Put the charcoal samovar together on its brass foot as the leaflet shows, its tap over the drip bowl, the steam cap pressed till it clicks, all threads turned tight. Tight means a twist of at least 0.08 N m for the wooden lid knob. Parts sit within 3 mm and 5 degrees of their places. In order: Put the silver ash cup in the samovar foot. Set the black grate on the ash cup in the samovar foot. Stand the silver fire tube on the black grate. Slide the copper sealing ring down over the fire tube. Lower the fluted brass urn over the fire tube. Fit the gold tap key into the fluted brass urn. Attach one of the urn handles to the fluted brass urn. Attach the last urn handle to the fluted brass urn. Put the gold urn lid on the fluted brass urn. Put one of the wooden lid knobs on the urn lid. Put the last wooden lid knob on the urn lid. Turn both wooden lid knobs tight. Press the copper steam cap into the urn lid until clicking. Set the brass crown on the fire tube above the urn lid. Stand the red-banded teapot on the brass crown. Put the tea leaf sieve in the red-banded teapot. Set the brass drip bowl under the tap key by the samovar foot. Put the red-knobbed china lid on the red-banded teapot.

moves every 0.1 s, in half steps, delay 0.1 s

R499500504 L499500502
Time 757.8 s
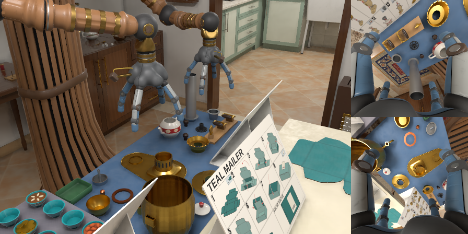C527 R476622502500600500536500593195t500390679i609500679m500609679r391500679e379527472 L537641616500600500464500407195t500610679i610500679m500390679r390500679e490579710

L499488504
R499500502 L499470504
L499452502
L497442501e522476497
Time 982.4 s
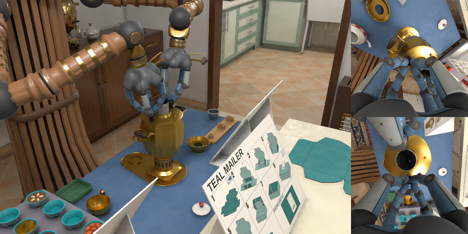C527 R476624513514597521507520402015t500483679i516501679m500518680r483500679e374591462 L494624541486597478580498440013t500516678i517500679m500484679r484500678e515554660

R497502501488410479500e501478490 L497500501513410519500e499500496
R497500501487410481500 L497502501513410519500
R497500501485410480500 L497502501512410521500e500496494
R497502501488410479500 L500502500512410521500
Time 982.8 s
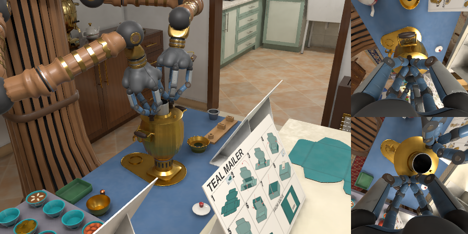C527 R476624513514597522569506428013t500483679i516501679m500517679r483500679e373587460 L494624541486597478599515505013t500516678i516500679m500484679r484500678e515554660

R497502501488410479500e501478492 L499500502515410520500e500498494
R498502499488410479500 L497502501514410521500
R498500499485410480500 L497502501512410521500e500498494
R497502501485410480500 L497502501513410519500
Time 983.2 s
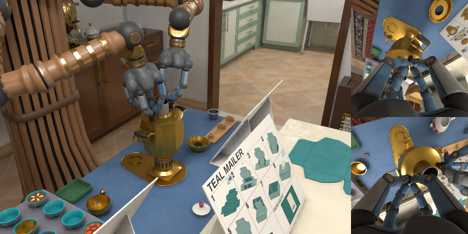C527 R476624513515596522599486497013t500483679i516501679m500516679r483500679e373583458 L494624541486597479563526573013t500516678i516500679m500484679r484500678e515554660

R499500504488410479500e504480493 L497500501515410520500e500496494
R499500502488410479500 L497500501514410521500
R498500499486410479500 L499500502512410521500e500498494
R497502501485410480500 L499502502513410519500
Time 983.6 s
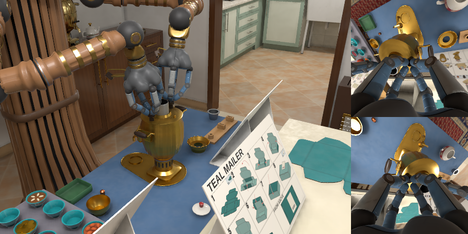C527 R476624513514596522575475562013t500483679i516501679m500516679r483500679e373579456 L494624541486597479498521598013t500516678i516500679m500484679r484500678e515553659

R497500501487410481500e506480496 L497502501513410519500e499498496
R499500502488410479500 L497500501512410521500
R497500501486410479500 L499500502512410521500e500498494
R497502501486410479500e505484497 L499502502512410521500
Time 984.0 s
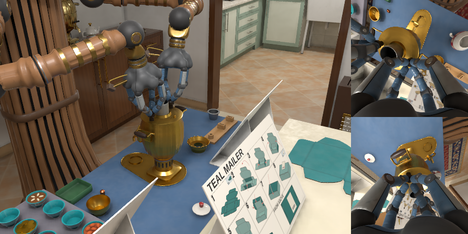C527 R476624513514597522514476596013t500483679i516501679m500516679r483500679e373576455 L494624541486597478434507575013t500516678i516500679m500484679r484500678e515553660

R497502501488410479500 L497502501512410521500
R497502501487410481500e505484497 L497502501512410521500e500500494
R497502501485410480500 L497500501515410520500
R500500500486410479500 L499500502515410520500e501494492
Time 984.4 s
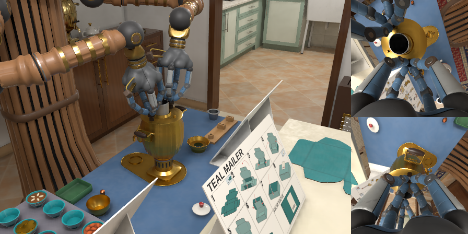C527 R476624513514597522446488584013t500483679i516501679m500516679r483500679e373573455 L494624541485596478402489515013t500516678i516500679m500484679r484500678e515553660

R497500501488410479500 L497502501512410521500
R497500501488410479500e503486497 L497500501512410521500e498500499
R497500501488410479500 L497500501513412519500
R497500501488412479500 L499500502513412519500e500498494
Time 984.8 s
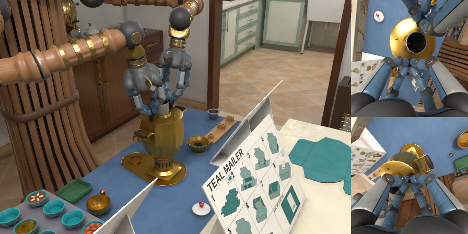C527 R476624513514597522405507531013t500483679i516501679m500516679r483500679e373570454 L494624541485596478418476449013t500516678i516500679m500484679r484500678e515552660

R497504501489422482500 L497506501511422516500
R499514502493456489500 L497514501507454511500
R500518500498498499500 L497518501500496500500e499508496
R497512501505544510500e504504501 L499512502493544489500e499500496
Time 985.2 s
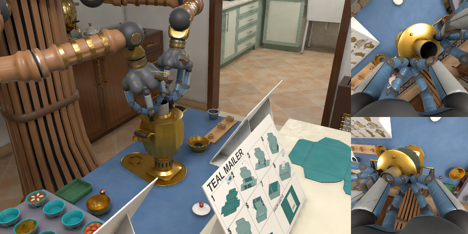C527 R476625513514597522404519477013t500483679i516500678m500516679r483500679e372570454 L494625541485597478459474413012t500516678i516500679m500484679r484500678e515553660

R499512502511578516500t500501499i501500501e503510503 L498510499489578484500e500502494
R499510502515592520500e503514505 L498510499487592481500e500504494
R499510502514592521500i502501502r501499500e504516506 L496510499486594479500t500500501m501498502r500500501e499504496
R499510504514592521500m501500500e506516506 L496508501486594479500i500501500e499504496
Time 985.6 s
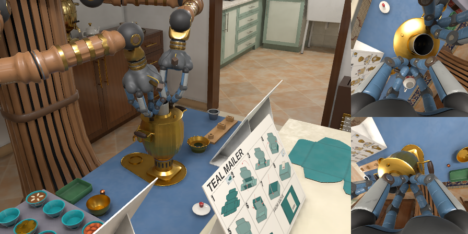C527 R476626513514597521402511516013t500483679i515499677m499516679r483501679e372571454 L494626541486597478427475436011t500516678i516500679m499485678r484500678e515552660

R499510504514592521500i503501503e504516506 L496508501486592479500m501498502e499504496
R501510504514592521500i504502503r502499500e504516506 L496510499487592481500m501498501r498499501e500504494
R501510504514592521500e504516506 L498510499487594481500e500504494
R501510504514594521500i504501503e504518508 L496510499486594479500r497499502e502506492
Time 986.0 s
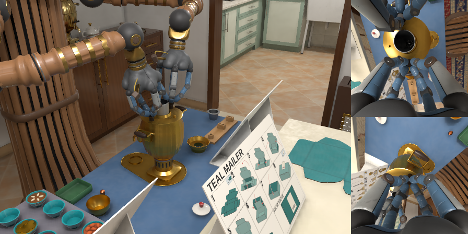C527 R476626513514597522441491580013t500484678i514500678m500517679r483501679e372574455 L494626541486597478401487509014t500517680i517500679m500483679r486501678e515552660

R501510504514594521500i504501503e504518508 L496510499486592479500t500499499i498501499m501500500e501506496
R499510504514592521500t500499501e504518508 L496508501486592479500r496499503e499504496
R499510504514592521500m499498499r502499499e504518508 L496510499487592481500i498501499e500504494
R499510504512592521500e504520508 L496508499487594481500i498501499m501501499e500504494
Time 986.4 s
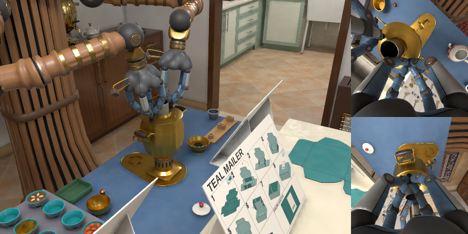C527 R476626513514597522508477597012t500485678i518500680m501517679r483500679e372577456 L494626541486597478429506570015t500516679i517500679m500482680r485500678e515553660

R499510504512592521500t500498501e506520508 L496508501486594479500m501502499e499504496
R501510504514592521500i500501499r501498499e506520508 L497508501486592479500e499502496
R501510503515592520500t500498501i499501498e505520510 L497508501486592479500t500501501i498501500m500503499r502500499e500502494
R499510502514592521500t500498501i498501498r501497499e505520510 L498508499486592479500r503500498e500502494
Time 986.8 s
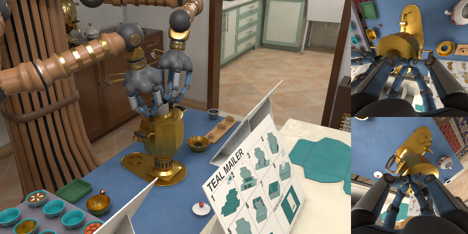C527 R476626513514597522570475566013t500484678i519500681m501517679r484501679e372581457 L494626541486597478491520598014t500515678i517500679m500482680r480499681e515553660

R499508504514592521500i497500498r500497500e505520510 L498506499486592479500t500502501i498501500e500502494
R499508504514592521500m498498499e507522511 L498508499488594479500m500504499r504500498
R499508504514592521500i497499499e506524513 L496508501488594479500m500504498r504500498
R499510504514592521500t500501500i497499499r499497501e506522513 L496508501486592479500m501504498
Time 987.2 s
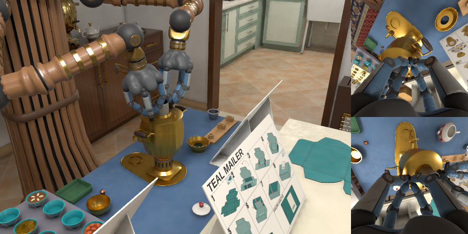C527 R476626513515597522599484504015t500482680i518501679m500516679r485500678e373585459 L494626541486597479558526577015t500517679i515500679m500482680r482500680e515553659

R499508504514592521500t500502500e505522512 L497508501486592479500i500501500
R499508504514592521500r498497502e506522513 L497508501486592479500t500499500i501501500r503500498
R499510504512592521500t500503499i497500498m500499500r497498502e506524513 L498508499486592479500
R499510504512592521500e506524515 L498508499486592479500t500498500r504500498
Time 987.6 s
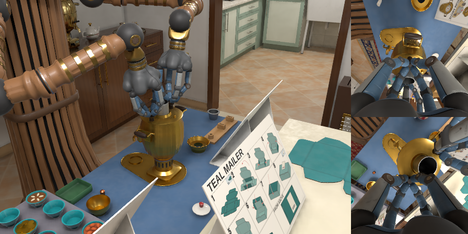C527 R476626513514597522580502439014t500482680i517500679m499515678r485499678e373589461 L494626541486597479596518520014t500518680i514500678m500484679r483500679e515553659

R499510504514594521500t500503498m500501501r497499502e509526518 L498508499486594479500t500497499i502501501
R499510504515594520500t500503498i497501499r497499502e507526517 L497508501486594479500i502501502m502502499
R499510504515592520500e507526517 L497510501488592479500i503501502
R499510504514592521500m500502502e509524518 L496508501488592479500t500498498r502499499
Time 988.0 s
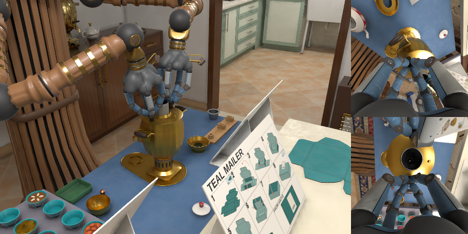C527 R476626513515597521521518404011t500483679i516499678m500514678r484499679e374594464 L494626541486597478588502452013t500517680i514500678m500484678r484501678e515553660

R499510504514592521500t500502499r499500501e511524518 L496508501486592479500t500498498
R499510504514592521500i499502500m500503502e510526520 L497510501485592480500i504500503
R499510504512586521500i499503500r500501500e510526520 L497510501487586481500r501498500
R501510504508554513500m500504502r501501499e510516514 L497510501492556487500t500499500i503500502m501500500
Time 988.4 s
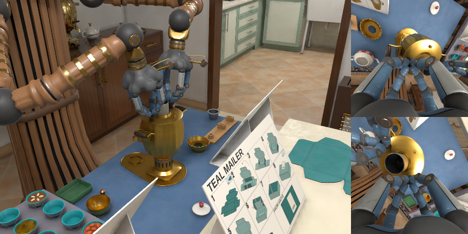C527 R476625513515597522453526415010t500485678i515499678m500514678r482499680e375600467 L494626541486597478537485408011t500516678i516501678m501485678r485501678e515553660

R501510504503520505500i500502500r502501499 Li503499501
Ri500501500m500505503r502501499 L498510499500504500500m500499501r500497500
Rt500499500 Lr500497501
R499508504m500505503r502501499 L497508501i501499501m500498502r499497501
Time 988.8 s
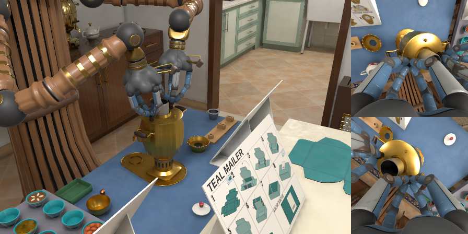C527 R476626513514597521433525430009t500485678i515501678m500514678r482500680e376602469 L494626541486597478514480403010t500515678i518501679m501486678r485501678e515553660

R499500504t500499501i501500501m500506503 L497500501t500500501i500499500
R499492504501494498500r502500499 L497492501502496501500i499499500m500497502
R499492504494464492500t500499501 L496492501506464508500t500500501i498499499r500501500
R497496503489430484500i500499500m500500499e501472485 L496496501510428516500t500501500i498500499m499499500r500502500e501496496
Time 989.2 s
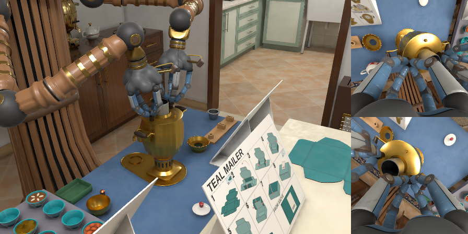C527 R476625513514597522435525428015t500484679i516501679m500519681r484501679e376601469 L494625541486597479515481403011t500515679i519500680m501484679r484498679e515552659

R497500503487412481500m500497499 L497500501513412519500i498500499
R498500499488410479500m500497499e497472482 L497500501513410519500e499496496
R498502499488410479500m500497499 L497502501513410519500
R498500499488410479500 L499500502512410521500e500496494
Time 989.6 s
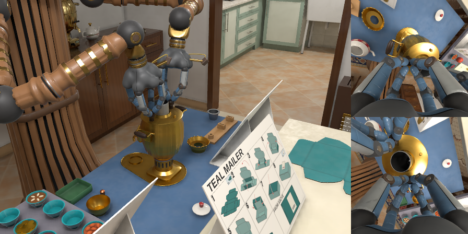C527 R476624513514597521491523403015t500484679i516500679m500518680r484500679e375596465 L494624541486597478570494428013t500516679i517500679m500483679r484500679e515552660

R497502501487410481500 L497502501514410521500
R497502501487410481500e501472485 L497502501515410520500e500496494
R497502501488410479500 L497502501513410519500
R497500501488410479500 L498500499513410519500e500498494
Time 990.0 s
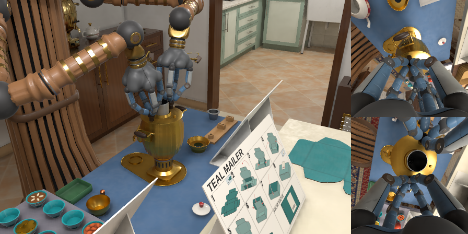C527 R476624513514597521557510418013t500484679i516500679m500517679r484500679e374591462 L494624541486597479599512489013t500516679i517500679m500483679r484500679e515551659

R497500501488410479500 L497502501514410521500e501494492
R498502499486410479500e501474490 L499502502514410521500
R498502499485410480500 L499502502513410519500
R499500502487410481500 L497500501513410519500
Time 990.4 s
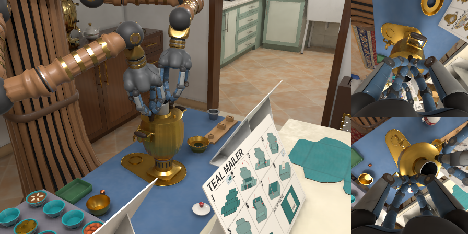C527 R476624513515597522596491473013t500484679i516500679m500517679r484500679e373587460 L494624541485597479580524555013t500516679i517500679m500483679r484500679e515550659

R499502504487410481500e502480492 L497502501512410521500e501500496
R498500499488410479500 L500500500512410521500
R498500499488410479500 L499500502515410520500e501494492
R497502501488410479500e502480492 L497502501515410520500
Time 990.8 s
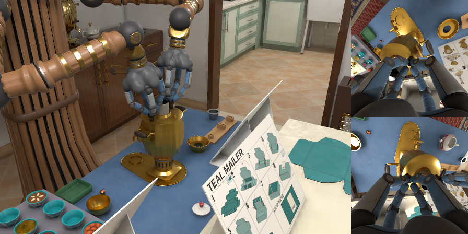C527 R476624513514597522588478541013t500484679i516500679m500517679r484500679e373582458 L494624541486597478522524594013t500516679i517500679m500483679r484500679e515550660

R497500501486410479500 L497502501512410521500
R497500501486410479500 L497500501512410521500e500500500
R499502504485410480500 L499500502513410519500
R499500502485410480500 L499500502513410519500e500496494
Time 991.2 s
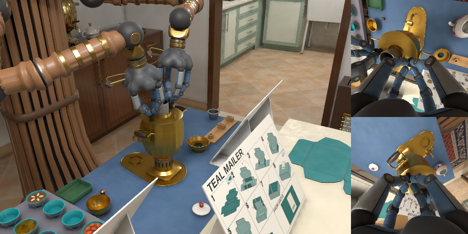C527 R476624513514597522538474589013t500484679i516500679m500517679r484500679e372579456 L494624541485597479454513588013t500516679i517500679m500483679r484500679e515550659

R497500501488410479500 L497502501512410521500e501492498
R498500499488410479500 L497500501512410521500
R497502501488410479500e504482495 L497500501512410521500
R499502502486410479500 L497502501512410521500e500496494
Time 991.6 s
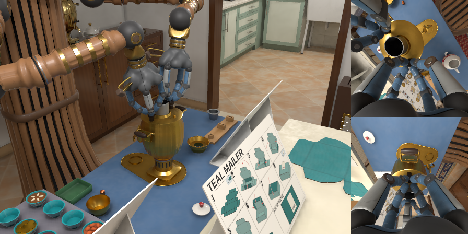C527 R476624513514597522469483594013t500484679i516500679m500517679r484500679e372576455 L494624541486597478408495539013t500516679i517500679m500483679r484500679e515548660

R497500501486410479500 L499502502515410520500
R497500501487410481500 L497500501515412520500e501492492
R498500499487410481500 L497502501512410521500
R498500499488410479500e503484497 L497502501512410521500e499496497
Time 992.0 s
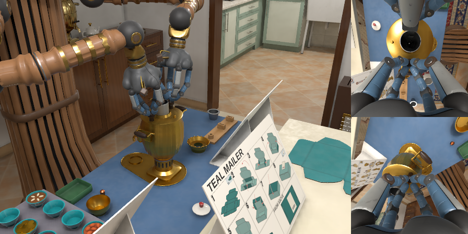C527 R476624513514597522415500553013t500484679i516500679m500517679r484500679e373573454 L494624541486597479406480471013t500516679i517500679m500483679r484500679e515547659

R499500502486410479500 L499500502513410519500
R497502501488414479500 L497500501513412519500e500494494
R497514503492442487500 L497512501508442513500
R497524501 L499524502
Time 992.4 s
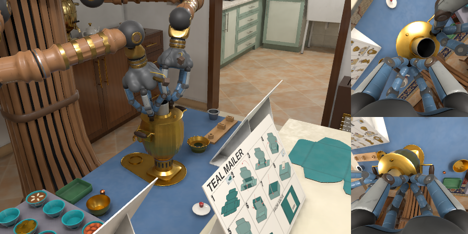C527 R476624513514597521401515495013t500484679i516500679m500517679r484500679e373570454 L494624541486597478443474422013t500516679i517500679m500483679r484500679e515546659

R499522502504526506500 L497522501496526494500
R499518502510568514500r499500500 L497516501490568484500e500510494
R499518502513588519500t500501499i502501501e504518506 L498516499488588479500m501501500e500506494
R501516504514592521500m502501500r501500499e506516506 L498514499488592479500r499499500e500508494
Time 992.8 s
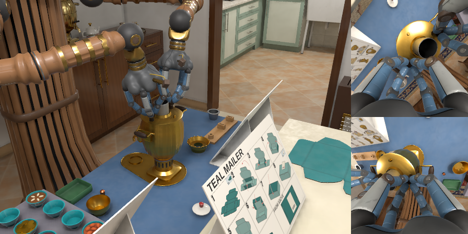C527 R476626513515597521401515501013t500483679i514499678m499516679r483500679e372572454 L494626541486596478438474426015t500517679i517500679m500483679r484501679e515547659

R501516504516592522500i504502502e506518506 L498514499487592481500e497510497
R501516504516592522500i505502503e504518508 L498514499487592481500m500502499e502510494
R501514504514592521500t500501500 L496514501488592479500t500498499m500503499r498498502e500506494
R501514504514592521500t500500501i507502504m501500500 L496514501486592479500i497501499m500503498r497498502e499510496
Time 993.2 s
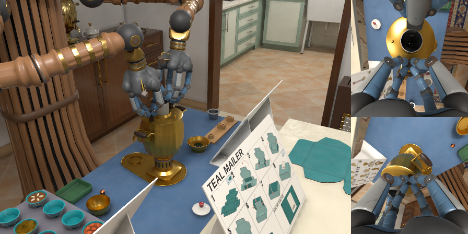C527 R476626513514597522423497564014t500484678i514499677m500518679r482502679e372575455 L494626541485596478403482484016t500517679i518499680m500482680r485501677e515548659

R501514504514592521500t500502499i500501500m500495497r505498497 L496512499486592479500m500504498r496498503e499512496
R501514504514592521500t500503498i495500497m499491495r509498495 L496514499488594479500t500498499i496502498e500510494
R498514506514592521500t500501499i489499494m498491496r507499497 L496514501488594479500i495502498r495498504e500508494
R499512504514592521500i489499494m498491496 L496514501487592481500m499505498e500506494
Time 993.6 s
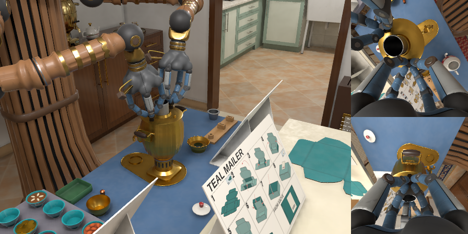C527 R476626513515597522482481597012t500486677i518500679m502518679r483501678e372578456 L495626541486597478414499551014t500516679i519499680m501482679r486500677e515549659

R501512504514592521500t500502500i493500497r507499497 L496514501485592480500i495502497r495499504e499508496
R501514504514592521500 L497512501486592479500r499499501e499508496
R501514504514592521500 L497512501488592479500t500501501i495503497m501506497r501500499e500506494
R501514503514592521500 L498512499488592479500i496503498r503500499e500506494
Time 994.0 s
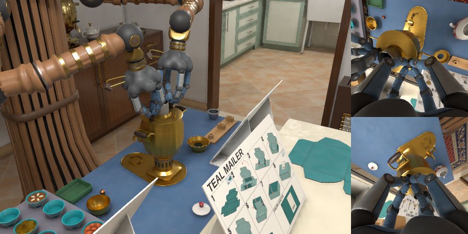C527 R476626513515597521542474587011t500487677i515499677m502517679r484502678e372582457 L494626541485596478459514590013t500514677i517499679m499482680r480499682e515550659

R501514503514592521500 L498512499486592479500t500502502r504500498e499508496
R501514503514592521500t500501499m497492496 L497512501486592479500t500503503m502507497r504500498e499506496
R501514503514592521500 L496514501486592479500r505501497e499508496
R501516503514592521500 L496514499488592479500t500504503m503507497r505501497e500506494
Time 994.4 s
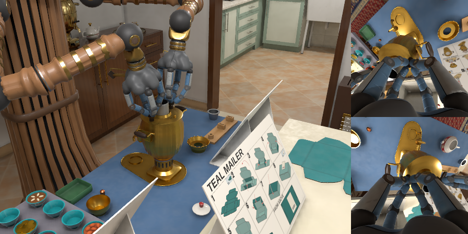C527 R476626513515597521593479529010t500486677i516498678m503517678r485503677e372586459 L494626541486597478535525590012t500514678i516500678m499482679r480499681e515550659

R499516502514592521500 L496514501488592479500t500504502e500504494
R499514502516592522500 L496514501488594479500t500502501r504500498e500506494
R499514504516592522500 L497514501486594479500t500500499i498502500m505506497e499508496
R499514504514592521500 L498514499486592479500t500498499r504498498e499508496
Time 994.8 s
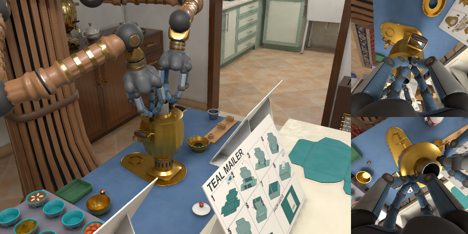C527 R476626513515597522592494462011t500486677i517497678m503516678r486502677e373591462 L494626541486597479587522544016t500519681i515500677m498484679r483502679e515550659

R501514504514594521500 L498512499486592479500t500497498i499503501e499508496
R501514504514594521500 L498514499486592479500t500496498i499505501r504496498e499508496
R501516504514592521500 L498514499486592479500i500506502r505496498e499508496
R501514504514592521500 L498514499486592479500t500495498i501508502m502504498r505495498e499508496
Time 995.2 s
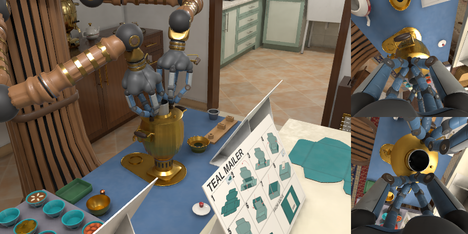C527 R476626513515597522554510416009t500486677i516496678m503515677r486504677e374596465 L494626541486597478598511485015t500520681i514497677m501485678r482502679e515551659

R499514504514592521500 L498514499488592479500t500495497e500504494
R499516504514592521500 L496514499487592481500i500506500e500502494
R500516506512586521500 L496512499487588481500t500496497i497504498r506496497
R500516506508556515500 L497512501492556487500t500496498m503503499
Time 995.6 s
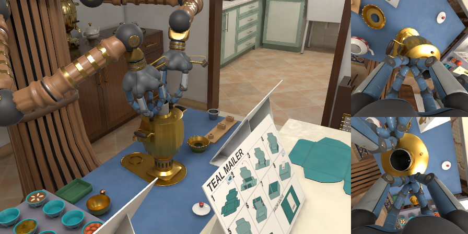C527 R476626513515596522479525405007t500486677i516497678m503513676r486506677e375601469 L494626541486597479561491421012t500517679i519503681m500485678r483499679e515551659

Rt500502500i492503496m496495498r506496497 Li495501497
R501516504t500503499i491503495m495493497r508496496 Li494500497m504502500
Rt500504498i490503494m495492496r509496495 L498512499500502500500i494499496m505501500
Li493499496r504500498
Rt500503499i490503495m495493497r508496496 L498512499498508499500t500495498m506501500
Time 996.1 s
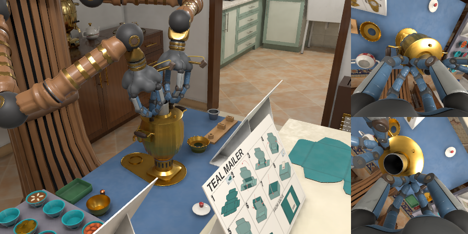C527 R476626513514597522456526414007t500487676i516497678m505513677r485504677e376604470 L494626541486597478539485409012t500517679i519503681m498485678r484498679e515551659

L498512499494536492500i492498496
Rt500504498i490503494m495492496r509496495 L498512499492560487500t500495499m507500501e500502494
L498514499493546489500i491499496r504500499
Rt500503499i491503495m495493497r508496496 Lm508500501
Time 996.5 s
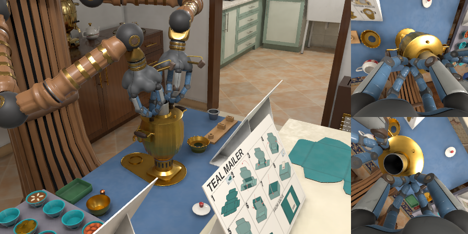C527 R476626513514597522456526414007t500487676i516497678m505513677r485504678e376604470 L494626541486597478517481403012t500516679i518500680m497485678r484499679e515551659

Li493500496m507501500r504501498
L496514501m505502499
L496512501m502503499
L496500501t500497498i494501498m501503499r505501498
